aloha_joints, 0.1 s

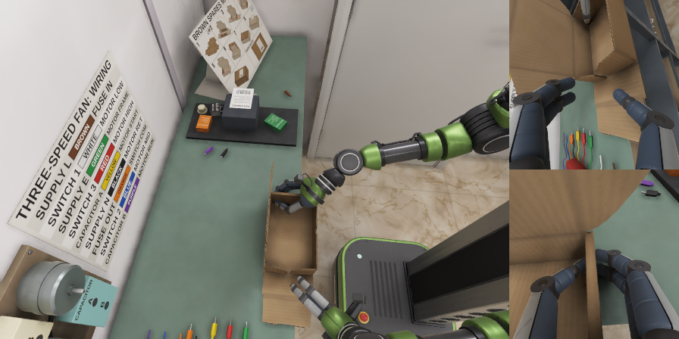R joints -11 -9 88 58 -36 43, 563 -97 886, 82 -2 -58, -1 -100 3, 3, tips 0 -13 143, 12 8 146, -12 8 146. L joints 15 -11 104 24 -92 -50, 479 171 939, 61 -63 -48, -51 15 -84, 53, tips 0 36 146, 12 -35 147, -12 -34 147. Torso joints 756. Base. Camera 559 306 1706, 9 -52 -85, -99 -12 -4
[0.265, -0.185, 1.816, 0.427, -1.599, -0.876, 0.42, 0.000, 0.036, 0.146, 0.012, -0.035, 0.147, -0.012, -0.034, 0.147, -0.193, -0.157, 1.529, 1.008, -0.620, 0.759, 0.03, 0.000, -0.013, 0.143, 0.012, 0.008, 0.146, -0.012, 0.008, 0.146, 0.756, 0.000, 0.000, 0.000]

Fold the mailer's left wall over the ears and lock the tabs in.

[0.285, -0.194, 1.824, 0.458, -1.622, -0.802, 0.42, 0.000, 0.035, 0.145, 0.012, -0.035, 0.147, -0.012, -0.034, 0.146, -0.206, -0.160, 1.487, 1.079, -0.572, 0.666, 0.00, 0.000, 0.008, 0.134, 0.012, -0.009, 0.138, -0.012, -0.011, 0.137, 0.755, 0.000, 0.000, 0.000]
